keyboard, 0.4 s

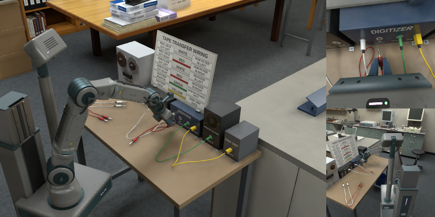R 23 1036 1535, 39 86 32, 63 -1 -77, 12. Base. Camera 1086, 0 53 85, 100 1 0

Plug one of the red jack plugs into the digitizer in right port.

> d4 r3 w2 x12
